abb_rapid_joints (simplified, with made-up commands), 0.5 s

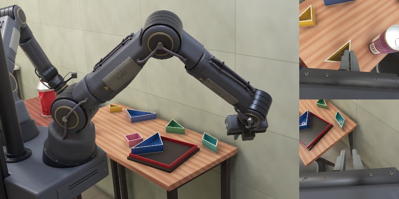R joints 67 34 12 83 33 59 60, 421 -526 843, 54 46 -70, 64 -77 0, 16. L joints 23 44 -10 97 44 36 54, 502 301 747, 30 -48 -82, -84 -54 0, 2. Torso joints 454. Camera -597 -1005 1375, 73 59 -34, 61 -79 -7
T_ROB_R: MoveAbsJ [67.2,34.1,11.8,82.9,32.5,59.1,60.3], v10, fine, tool0;
T_ROB_R: g_MoveTo 16.0;
T_ROB_L: MoveAbsJ [23.3,44.4,-10.0,96.7,43.7,36.4,54.5], v10, fine, tool0;
T_ROB_L: g_MoveTo 1.6;
Set_torso [454.3];

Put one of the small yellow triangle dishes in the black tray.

T_ROB_L: MoveAbsJ [15.4,34.0,-14.2,99.8,38.7,41.6,64.7], v200, fine, tool0;
T_ROB_L: g_MoveTo 0.4;
